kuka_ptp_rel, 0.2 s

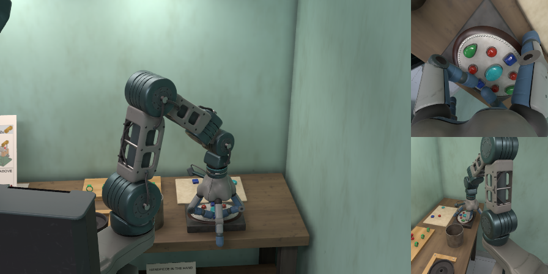R joints 28 12 7 131 0 42 36, 423 -265 17, 0 0 -100, 23 -97 0, 15, tips 0 -17 125, 112 0 148, 0 17 124, -101 0 154. Torso joints 501. Base. Camera -1012 -436 951, 90 13 -42, 14 -99 1

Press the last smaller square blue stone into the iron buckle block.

PTP_REL {A1 -0.05, A2 0.03, A3 -1.13, A4 -0.46, A5 0.01, A6 1.60, A7 0.01}
GRIP(15.0)
SET_index({index_x -2.2, index_y 0.0, index_z 2.4})
SET_middle({middle_x 0.0, middle_y -1.3, middle_z 0.4})
